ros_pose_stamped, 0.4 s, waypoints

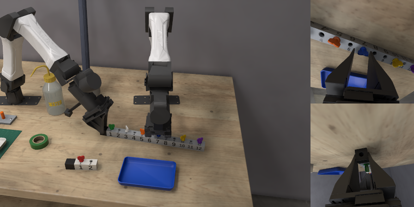R 278 94 20, 15 59 -79, -97 25 0, 25. L 328 297 44, 1 0 -100, 6 100 0, 32. Camera 1117 256 710, -82 3 -57, 3 100 1
right_pose: {position: {x: 0.2782, y: 0.0944, z: 0.0196}, orientation: {x: -0.581, y: 0.746, z: 0.199, w: 0.256}}
right_gripper: {position: 0.0247}
left_pose: {position: {x: 0.3281, y: 0.2973, z: 0.0436}, orientation: {x: 0.032, y: 0.999, z: -0.002, w: 0.005}}
left_gripper: {position: 0.0325}

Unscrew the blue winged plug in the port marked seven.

right_pose: {position: {x: 0.2781, y: 0.0946, z: 0.0197}, orientation: {x: -0.581, y: 0.746, z: 0.199, w: 0.256}}
right_gripper: {position: 0.0143}
left_pose: {position: {x: 0.3264, y: 0.2967, z: 0.0440}, orientation: {x: 0.460, y: 0.888, z: 0.000, w: 0.005}}
left_gripper: {position: 0.0323}
